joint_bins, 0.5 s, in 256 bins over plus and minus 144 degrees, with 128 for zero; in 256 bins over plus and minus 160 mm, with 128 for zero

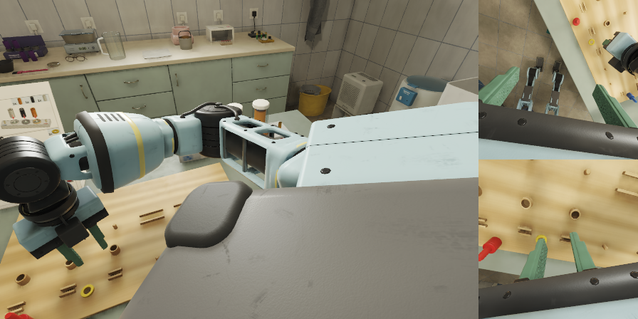R joints 94 42 -69 108 79 -102 84, 477 -202 82, -2 0 -100, -38 -93 1, 35. L joints 126 3 -67 84 -80 114 -94, 431 -34 317, 0 0 -100, 0 -100 0, 110. Torso joints 431. Base. Head -70 40. Camera 130 -80 501, 26 -72 -64, -94 -34 0

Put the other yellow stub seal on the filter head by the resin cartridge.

128 123 126 127 126 128 133 81 128 128 128 128 128 128 128 255 127 128 128 128 128 128
